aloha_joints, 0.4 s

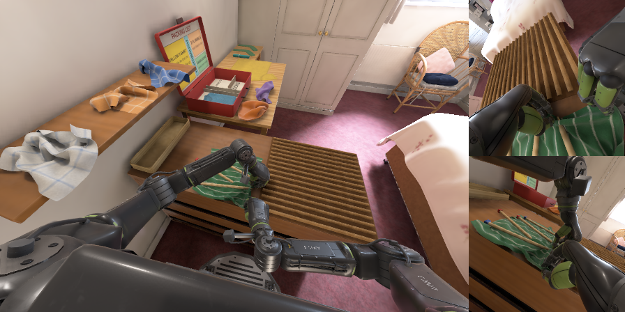R joints 36 27 -98 121 -25 -83 104, 335 18 711, 29 28 -91, 95 2 31, 0, tips 15 45 122, 21 56 125, 4 56 124, -13 52 122, -28 54 109. L joints 42 15 -55 84 55 -75 -31, 453 -2 705, -3 17 -98, -17 97 17, 3, tips 15 -37 124, 21 -55 124, 4 -56 125, -13 -57 121, -28 -59 109. Torso joints 351. Base. Head 12 50. Camera 96 16 1315, 63 13 -77, 21 -98 0
[0.740, 0.258, -0.964, 1.458, 0.965, -1.308, -0.534, 0.03, 0.015, -0.037, 0.124, 0.021, -0.055, 0.124, 0.004, -0.056, 0.125, -0.013, -0.057, 0.121, -0.028, -0.059, 0.109, 0.630, 0.465, -1.707, 2.112, -0.428, -1.453, 1.812, 0.00, 0.015, 0.045, 0.122, 0.021, 0.056, 0.125, 0.004, 0.056, 0.124, -0.013, 0.052, 0.122, -0.028, 0.054, 0.109, 0.351, 0.000, 0.000, 0.000, 0.208, 0.872]

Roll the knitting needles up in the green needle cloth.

[0.740, 0.237, -0.970, 1.448, 0.953, -1.303, -0.519, 0.12, 0.015, -0.036, 0.125, 0.021, -0.065, 0.128, 0.004, -0.062, 0.128, -0.013, -0.058, 0.121, -0.028, -0.060, 0.109, 0.630, 0.465, -1.707, 2.113, -0.428, -1.452, 1.813, 0.00, 0.017, 0.055, 0.118, 0.020, 0.048, 0.122, 0.004, 0.054, 0.123, -0.013, 0.052, 0.122, -0.028, 0.054, 0.109, 0.351, 0.000, 0.000, 0.000, 0.206, 0.872]
